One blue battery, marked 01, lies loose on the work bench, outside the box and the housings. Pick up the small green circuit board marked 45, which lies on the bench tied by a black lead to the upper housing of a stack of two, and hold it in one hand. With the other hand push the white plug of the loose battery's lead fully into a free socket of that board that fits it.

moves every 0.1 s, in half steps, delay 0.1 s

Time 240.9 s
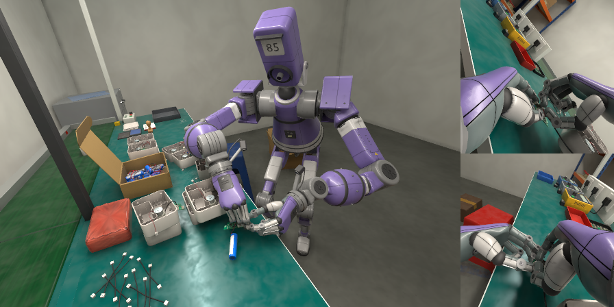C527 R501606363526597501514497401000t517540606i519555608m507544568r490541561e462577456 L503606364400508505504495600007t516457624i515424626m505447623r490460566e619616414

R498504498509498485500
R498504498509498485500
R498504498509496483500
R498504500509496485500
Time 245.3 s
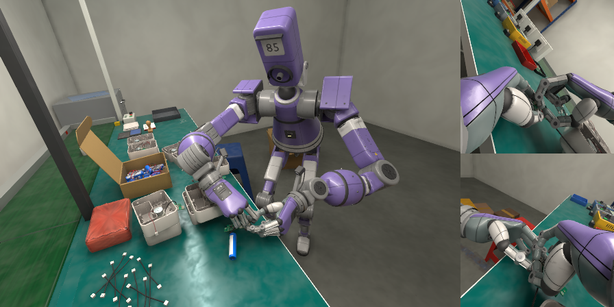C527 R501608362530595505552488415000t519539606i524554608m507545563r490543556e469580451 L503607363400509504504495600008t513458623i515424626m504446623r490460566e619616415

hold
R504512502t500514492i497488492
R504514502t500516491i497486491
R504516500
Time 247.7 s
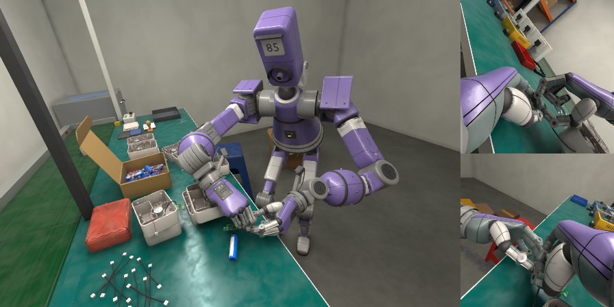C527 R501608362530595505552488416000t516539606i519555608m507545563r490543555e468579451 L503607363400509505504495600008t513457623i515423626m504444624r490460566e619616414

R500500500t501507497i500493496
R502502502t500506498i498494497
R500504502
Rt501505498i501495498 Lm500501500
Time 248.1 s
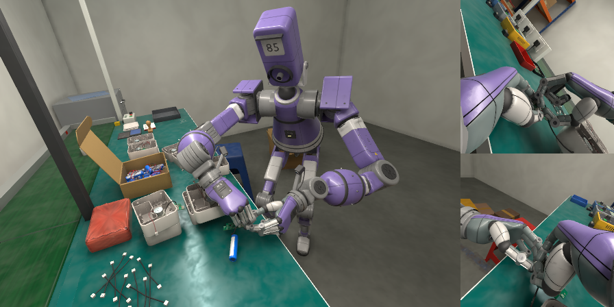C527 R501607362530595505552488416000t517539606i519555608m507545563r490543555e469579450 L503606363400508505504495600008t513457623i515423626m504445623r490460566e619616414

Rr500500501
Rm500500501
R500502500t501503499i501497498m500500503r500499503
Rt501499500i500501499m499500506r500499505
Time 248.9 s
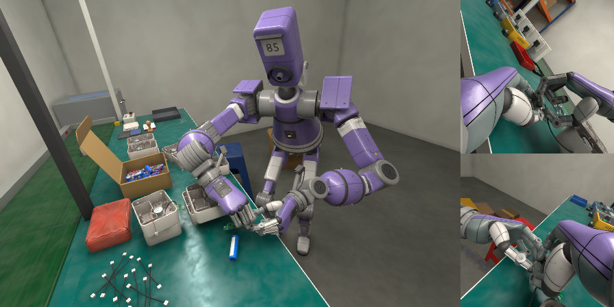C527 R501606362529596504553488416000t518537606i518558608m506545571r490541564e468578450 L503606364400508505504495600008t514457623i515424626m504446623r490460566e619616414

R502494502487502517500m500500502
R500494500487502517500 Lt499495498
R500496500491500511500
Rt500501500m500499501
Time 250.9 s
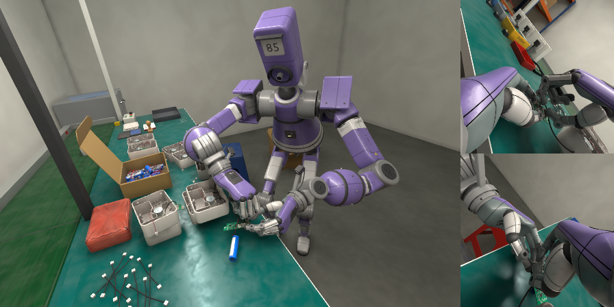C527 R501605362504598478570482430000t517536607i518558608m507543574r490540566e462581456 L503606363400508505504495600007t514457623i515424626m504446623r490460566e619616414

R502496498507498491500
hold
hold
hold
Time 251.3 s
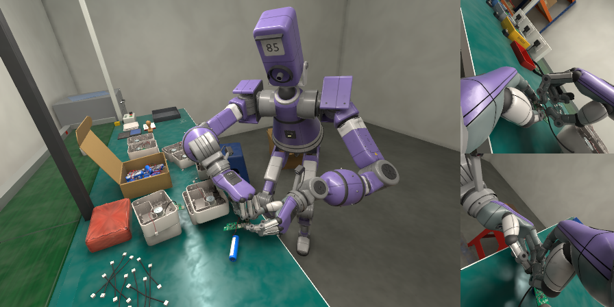C527 R502604362508598482569481431000t517536607i518558608m507543574r490540566e464580455 L503606363400508505504495600007t514457623i515424626m504446623r490460566e619616414

hold
hold
Rt500504500i501495500
hold
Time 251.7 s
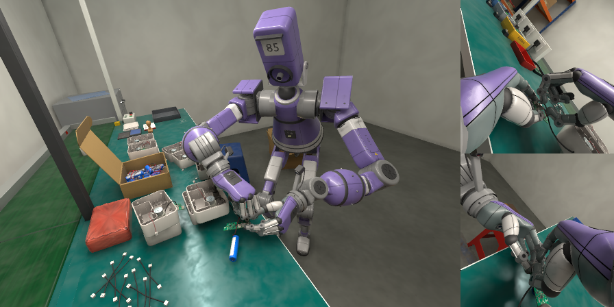C527 R502604362508598482569481431000t517536607i518558608m507543574r490540566e464580455 L503606363400508505504495600007t514457623i515424626m504446623r490460566e619616414

R500502500i501495500
Rt500503500
Rt500504499i500500499
hold
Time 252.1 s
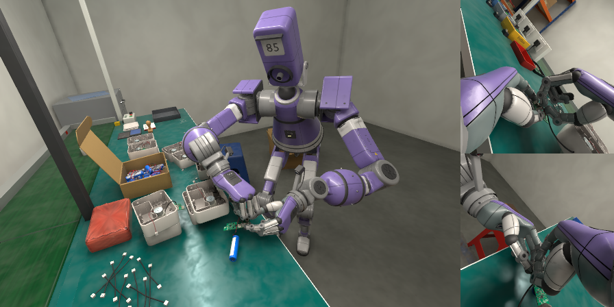C527 R502605362508598482569481430000t517539607i519554609m507543574r490540566e464580455 L503606363400508505504495600007t514457623i515424626m504446623r490460566e619616414

Rt501501498i500497498
Rt501501498i501495498m500500497r500500498
Rr500500497
Rm500500497r500500497
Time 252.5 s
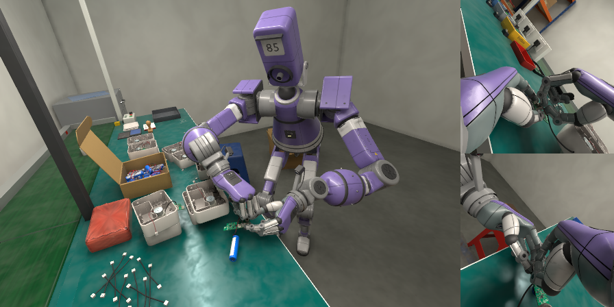C527 R502605362508598482569481430000t517539606i519554608m507543572r490540565e464580455 L503606363400508505504495600008t514457623i515424626m504446623r490460566e619616414

Rm500500497r500500497
R500500500502506498500r500501498
R498500500502516496500r500501498e489496509
R496500500502526494500
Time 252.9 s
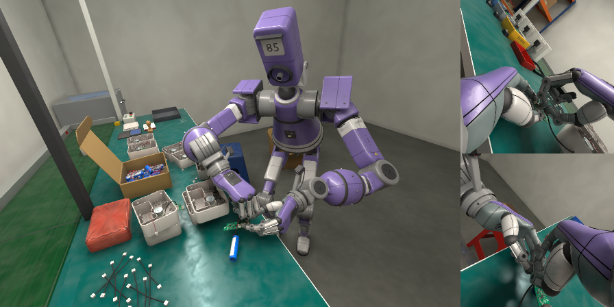C527 R502605362509598482567481428000t517539607i520553608m507543569r490541562e463580455 L503606363400508505504495600008t514457623i515424626m504446623r490460566e619616414

R496498502501528492500
R498498500501528492500
R498500500501530492500
R498500500502530494500
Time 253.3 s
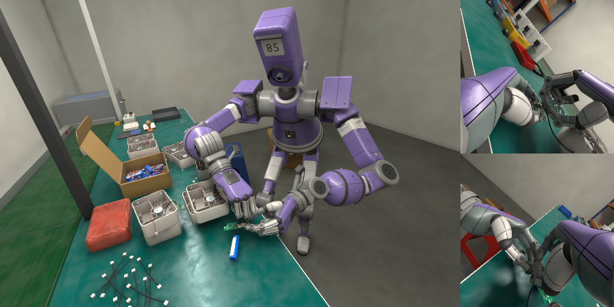C527 R501604362510598481550479416000t517539606i520553608m507543569r490541561e460580458 L503606363400508505504495600008t514457623i515424626m504446623r490460566e619616414

R496500502500528494500
R498500500499528492500
R496502500501528492500
R498502500501530492500
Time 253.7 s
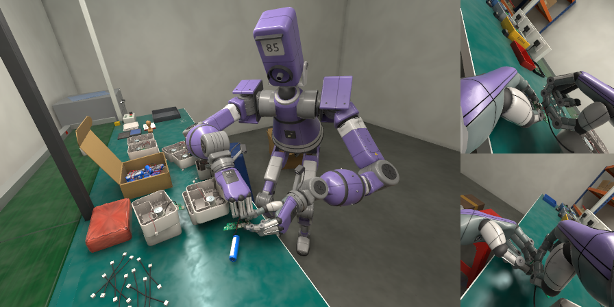C527 R500604362511597480530477407000t517539606i520553608m507543569r490541561e458581460 L503606364400508505504495600007t514457623i515424626m504446623r490460566e619616414

R498502502502530494500
R498502502502524494500
R498500500
hold
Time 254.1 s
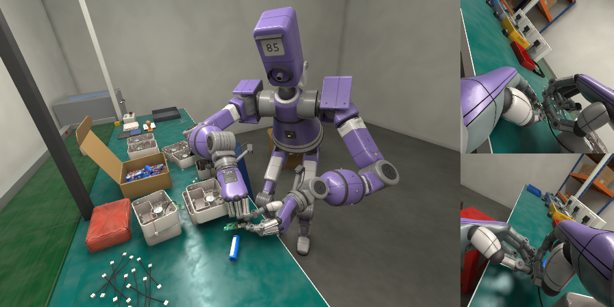C527 R500605362512597479511477403000t517539606i520553608m507543569r490541561e458582461 L503606363400508505504495600007t514457623i515424626m504446623r490460566e619616414

hold
hold
R500502500498512500500
R500502500496524498500e500500502
R502504502496520498500
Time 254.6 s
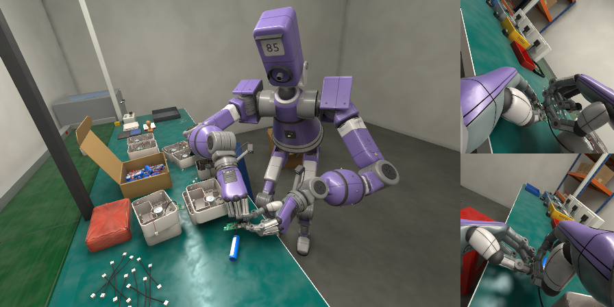C527 R500605362511597478508477403000t517539606i520553608m507543569r490541561e458583461 L503606363400508505504495600007t514457623i515424626m504446623r490460566e619616414

hold
hold
R500502500
hold
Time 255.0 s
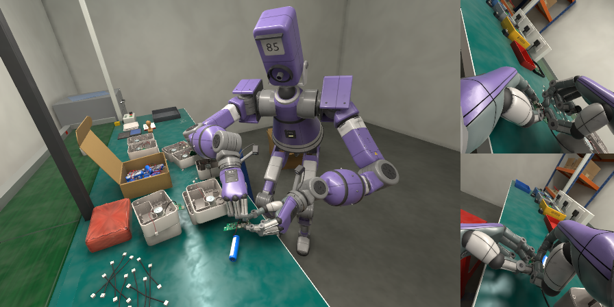C527 R500605362510596475499475403000t517539606i520553608m507543569r490541561e458583461 L503606363400508505504495600007t514457623i515424626m504446623r490460566e619616414

R502500502
hold
hold
hold
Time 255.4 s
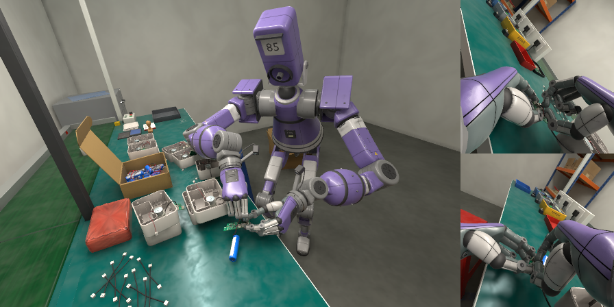C527 R500605362510596475499475403000t517539606i520553608m507543569r490541561e458583461 L503606364400508505504495600007t514457623i515424626m504446623r490460566e619616414

R500502500502502500500
R500502500502502498500
R500502500502502498500
R500502500504500496500
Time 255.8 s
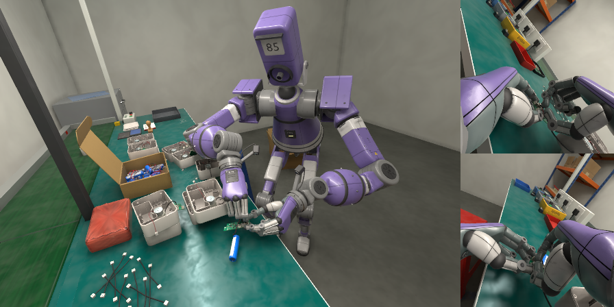C527 R500605362510596476498476403000t517539606i520553608m507543569r490541561e458583461 L503606363400508505504495600007t514457623i515424626m504446623r490460566e619616414

R500502500506500494500
R500502500507498489500
R498500500507498488500
R498500498509498487500
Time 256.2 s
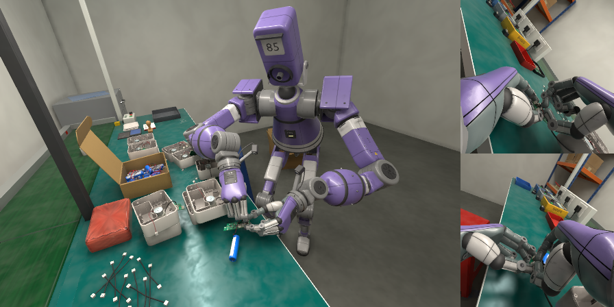C527 R500606362515597479498480402000t517539606i520553608m507543569r490541561e459583461 L503606364400508505504495600008t514458623i515424626m504446623r490460566e619616414

R498502498509498489500
R498502498509498487500
R498502498509498487500
R500502498509496487500
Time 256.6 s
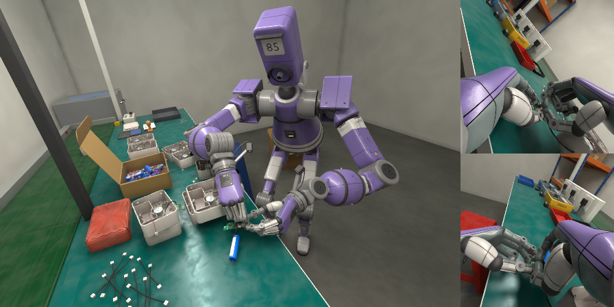C527 R500606362524596486498486401000t517539606i520553608m507543569r490541561e459583460 L503606364400508505504495600007t514458623i515424626m504446623r490460566e619616414

R500502500
R500502500502500498500
hold
hold
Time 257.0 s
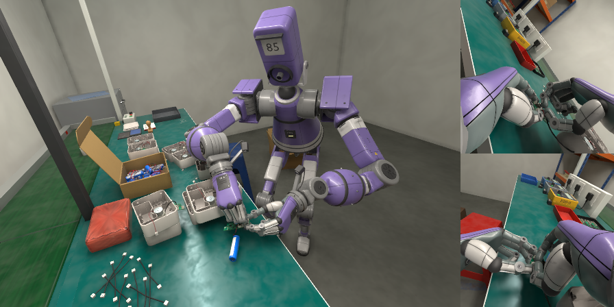C527 R500606362529595491498491400000t517539606i520553608m507543569r490541561e460583459 L503606364400508505504495600007t514457623i515424626m504446623r490460566e619616414

R500500500498490504500
R502500500495480508500
R502500498493476511500
R502500500493476511500t500502499i500497499
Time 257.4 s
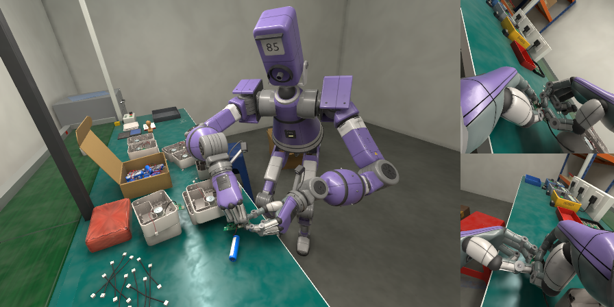C527 R500606362527596491505489401000t517539606i520553608m507543569r490541561e460582459 L503606364400508505504495600007t514458623i515424626m504446623r490460566e619616414

R502500500495476510500r500500501
R502502500495476510500
R504502500495474510500m500500501
R502500500493474511500
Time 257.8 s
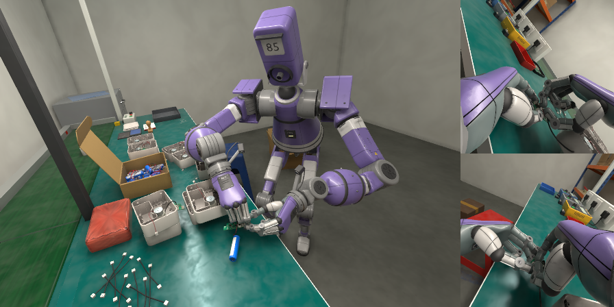C527 R500606362522597491524486404000t517539606i519553609m507543569r490541561e461582458 L503606364400508505504495600008t514458623i515424626m504446623r490460566e619616414

R502500500493476511500
R502502500495478510500
R502502500496486506500
R500500500498494502500
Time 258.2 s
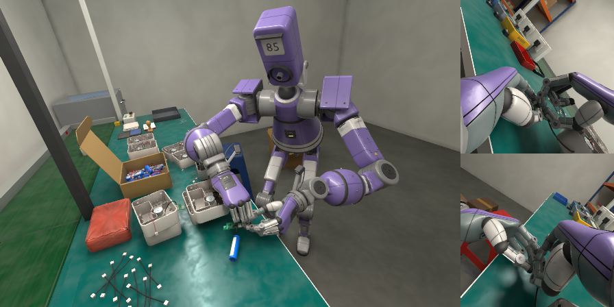C527 R501606362516598490541484410000t518539606i519554609m507543570r490541562e462582457 L503606364400508505504495600008t514458623i515424626m504446623r490460566e619616415

R500500500
hold
hold
R502500500500494504500 L500498498500502500500
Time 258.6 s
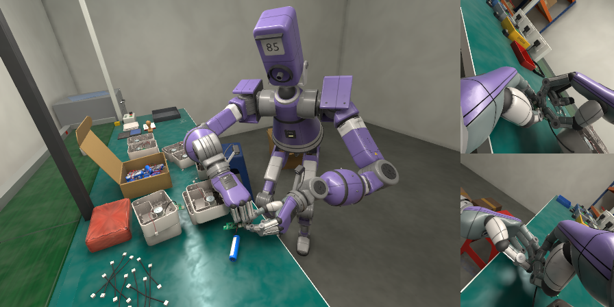C527 R500606362515598489544484412000t518539606i519554609m507543570r490541562e463582456 L503606364400508505504495600008t514458623i515424626m504446623r490460566e619616415

R502500500498488506500 L500496498502506500500
R502500500499486508500 L500496498502506500500
R500500500499486508500 L500496498500506500500
R502500500499484508500 L500496498500506500500
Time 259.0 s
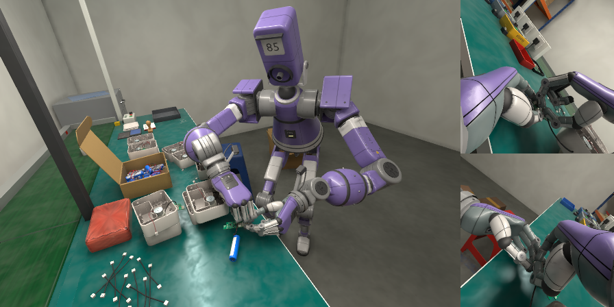C527 R501606362512599490550485415000t517539606i519554609m507543570r490541562e463581455 L503606363401508508507494600008t514458623i515424626m504446623r490460566e620614413

R502500500499484508500e503488492 L500496498500506500500
R502500500499484508500 L500496500500506500500
R500500500498486506500 L500496500500506500500
R500500502500492504500 L500496498
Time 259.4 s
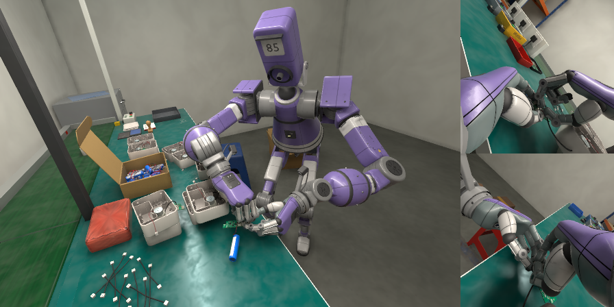C527 R501605361508599490561487422000t518538606i519554609m507543570r490541562e465579453 L503605363401508512511494599008t513458623i515424626m504446623r490460566e621611411

hold
hold
hold
hold
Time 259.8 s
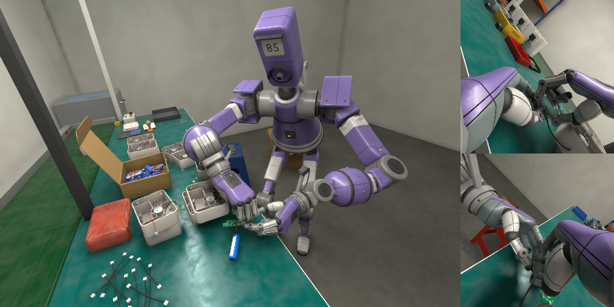C527 R501605362506599490564488424000t518538606i519554609m507543570r490541562e465578453 L503605363401508513513494599008t513458623i515425626m504446623r490460566e621610410

R500504500t501506497i501494496r500500501
R500508500t501511494i502489493m500500499r500500499
R500510500t502515491i503485490m500500497r500501497
R500510500 L500498500
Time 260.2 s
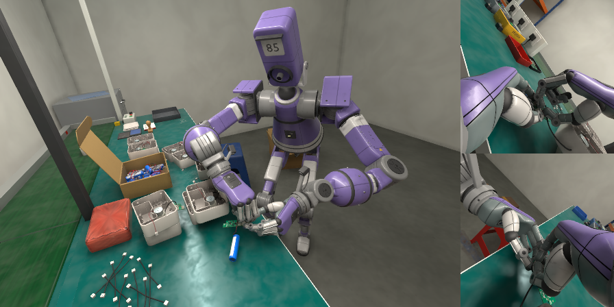C527 R501605361506599490564488424000t517538606i519554609m507543569r490541561e465578453 L503605363401509513513494599008t513458623i515424626m504446623r490460566e621610410

R500510500m500500497r500501497
R500512500m500500497r500501497
hold
hold
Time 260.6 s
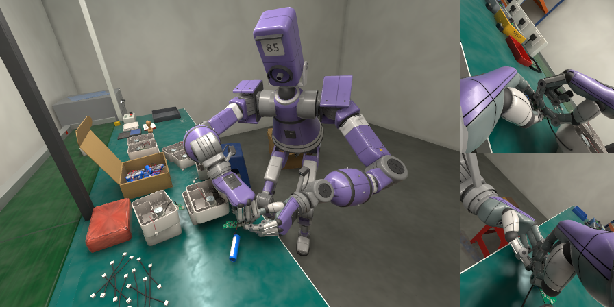C527 R501606361506599490564488424000t517538606i519554609m507544565r490543557e465579453 L503606363401509513513494599008t513458623i515424626m504446623r490460566e622610410

Rm500501498
hold
Rt503518490i504483488m500501499
R500512502t504521486i505480484
R500514502t504522485i505479484r500500499
R500516500
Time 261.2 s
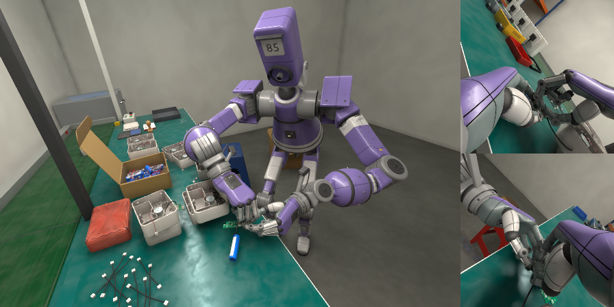C527 R501606361506599489564488424000t517539606i519554609m507545563r490543556e465579453 L503605363401509513513494599008t513458623i515424626m504446623r490460566e622610410

R500518500
hold
hold
hold
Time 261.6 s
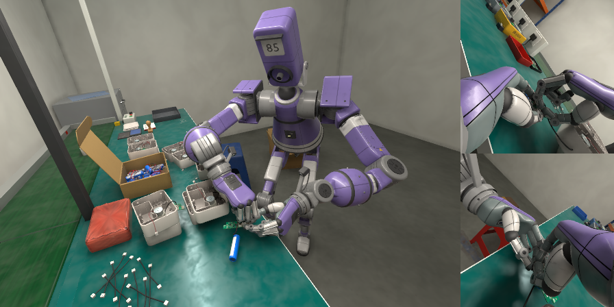C527 R501606361507599489564488424000t517539606i519554609m507545563r490543556e465579453 L503606363401509513512494599008t512458623i515424626m504445624r490460566e622610410

L498492500500502500500
L498490502
L498488502
L498486502
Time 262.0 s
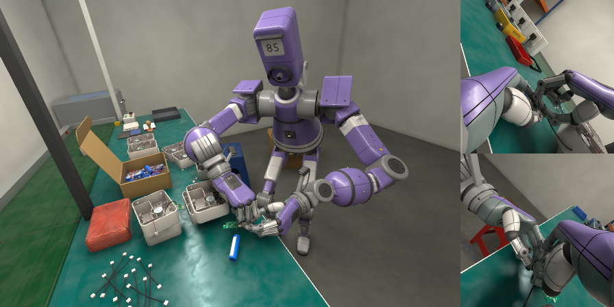C527 R501606361507599489563488424000t517539606i519554609m507545563r490543556e465579453 L503605363401509513513494599008t512457623i515423626m503445624r490460566e622609410

L498486502
L498486502
L496484502
L496484502i500505499
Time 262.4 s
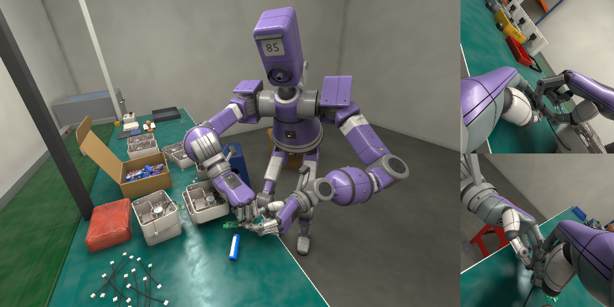C527 R501606361507599489563487424000t517538606i519554608m507545563r490543556e465579453 L503605363401509513513493599008t512457623i515423626m503444624r490460566e622609410

L496484502
hold
hold
hold
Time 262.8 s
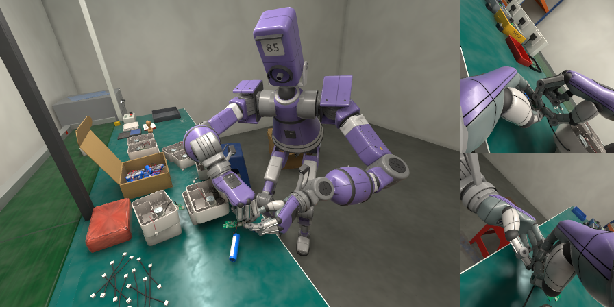C527 R501605361507599489563487424000t516539606i519554608m507545563r490543556e465579453 L503604363401510513513493599009t512457623i515422626m503444624r490460566e622609409

R500520502 L498490502
R500516502 L498492502
R500514502 L498494500
R500510502 L498498500
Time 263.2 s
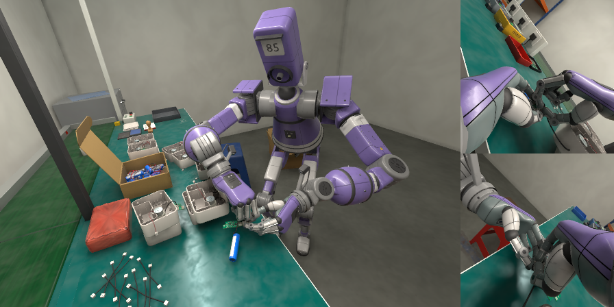C527 R501605361507599489563487424000t516539606i519554608m507545563r490543556e465579453 L503604363401509513513493599009t512457623i515422626m503444624r490460566e622609409

R500508502 L498500500
R500506502 L498502500
R500506502
Lm500501500
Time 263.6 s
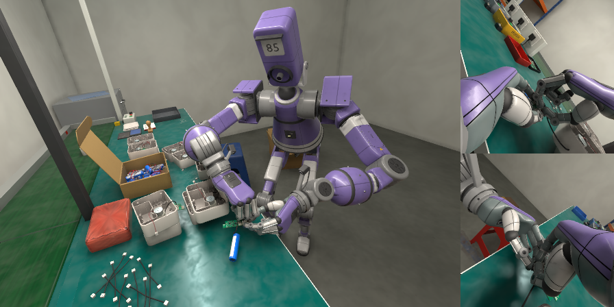C527 R501605361506599490563488424000t516539606i519554608m507545563r490543556e465578453 L503604363401508514513494599009t513457623i515423626m503445624r490460566e622609410

hold
hold
R500504500t504520487i504481486r500500501 L500502500
R500500500t503512493i503489492m500498503r500499504 L500500500
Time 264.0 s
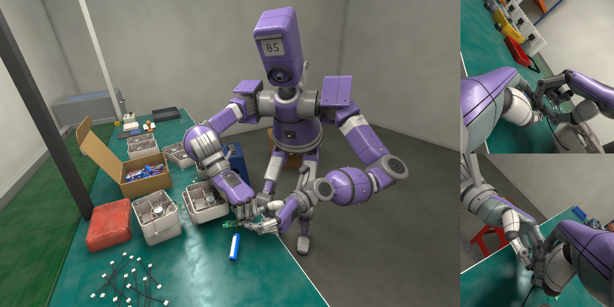C527 R501605362506599490563488424000t516539606i519554609m507545563r490543556e465578453 L503604364401508514513494599009t513457623i515423626m503445624r490460566e622609410

R500500500t501501499i500500498m499500507r500497507 Lm501500500
R500500500t501498500i499504499m499499510r500499506
R500500500t501497501r500499506
R500498500i499504500m500500505r500500504
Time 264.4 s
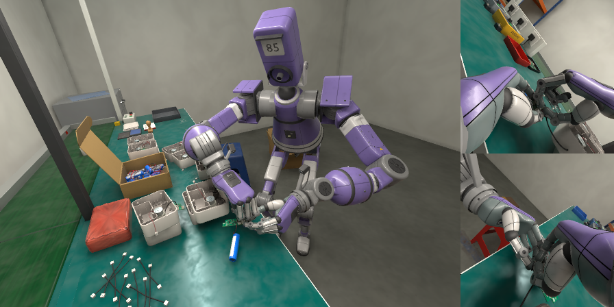C527 R501604362506599490564488424000t517539606i519555607m506543570r490540562e465578453 L503604364401508514513494599008t513457623i515423626m504445624r490460566e622609410

Rt501497501i500501500
hold
Ri500499500
hold
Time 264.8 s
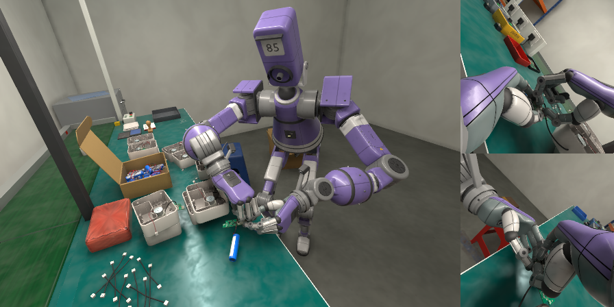C527 R501604362506599490564488424000t517536606i518559608m506543574r490540566e465578453 L503604364401509514513494599008t514457623i515423626m504445624r490460566e622609410

hold
Rt501499500
R500498500
hold
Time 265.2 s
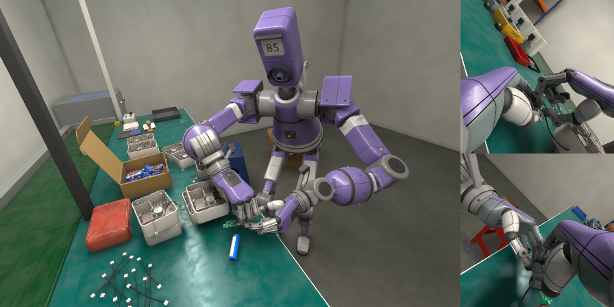C527 R501604362506599490564488424001t517535606i518559608m506543574r490540566e465578453 L503604364401509514513494599008t514457623i515423626m504445624r490460566e622609410

R500496500t501500501
R502498498
Rt501501501
R502500498t500501500
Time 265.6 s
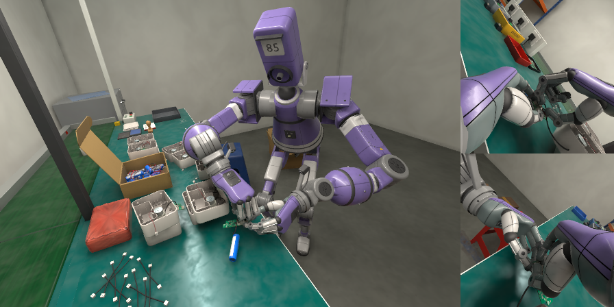C527 R501604361506599490564488424001t518535607i518559608m506543574r490540566e466577452 L503604364401509514513494599008t514457623i515423626m504445624r490460566e622609410

L500500500
hold
hold
hold
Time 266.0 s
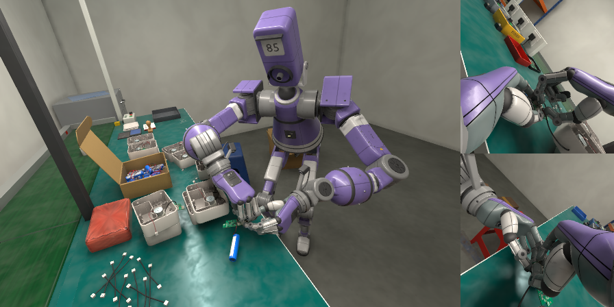C527 R501604361506599490563488424000t518536607i518559608m506543574r490540566e466577452 L503604363401509514513494599008t514457623i515423626m504445624r490460566e622609410

R500498502504500496500
R498498502505498492500t499501499
R498498502507498491500
R496498502507498491500
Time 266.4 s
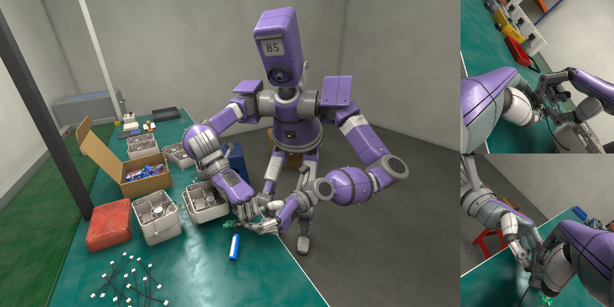C527 R501603361509599492564488424000t518536607i518559608m506543574r490540566e466577452 L503604363401509514513494599008t514457623i515423626m504445624r490460566e622609410

hold
hold
hold
hold
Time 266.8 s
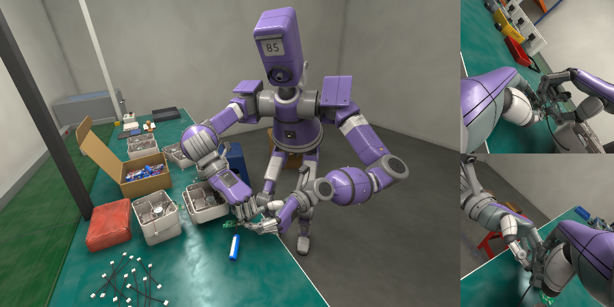C527 R501603362513599495564488424000t517537606i518559608m506543574r490540566e467577451 L503604363401509514513494599008t514457623i515423626m504445624r490460566e622609410

L500500500500498500500
L498500502498490502500
L498500506496480504500e480550533
L498502506494476504500
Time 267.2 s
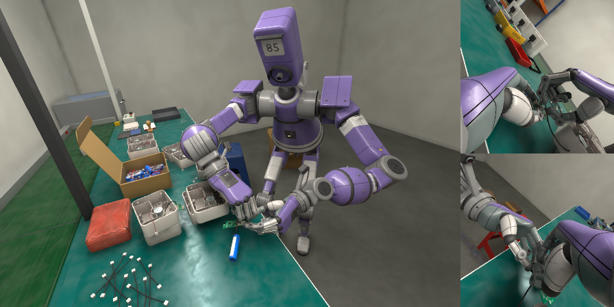C527 R501603362513599495564488424000t517537606i518559608m506543574r490540566e467577451 L503604363401508511511495599008t514457623i515423626m504445624r490460566e621611411

L500500504494474504500
L500502504494472504500
L498500504494472504500
L498502504494474504500
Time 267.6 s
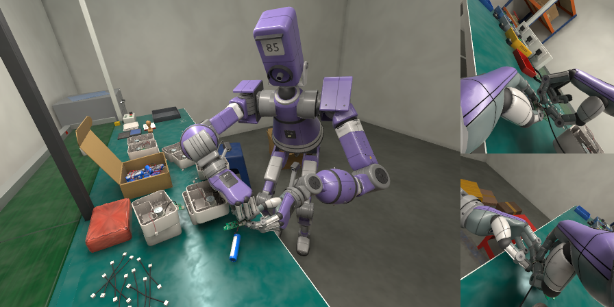C527 R501603362513599495564488424000t517537606i518559608m506543574r490540566e467577451 L503604364400506493492499600008t514457623i515423626m504445624r490460566e614623420

L498500504494476504500
L498500502496484504500
L498500500
L500502500
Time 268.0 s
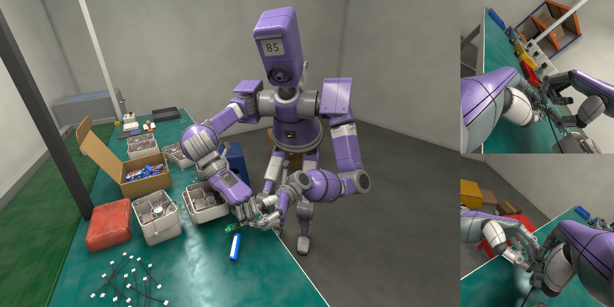C527 R501603362513599495564488424000t517537606i518559608m506543574r490540566e467577451 L503604364403503477477502597008t514457623i515423626m504445624r490460566e606631429

hold
hold
hold
hold
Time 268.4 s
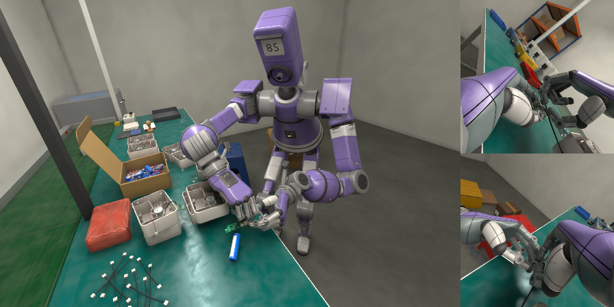C527 R501603362513599495564488424000t517537606i518559608m506543574r490540566e467577451 L503604364403502476476502597008t514457623i515423626m504445624r490460566e606631429

R500502498
hold
R500502500
R500502500
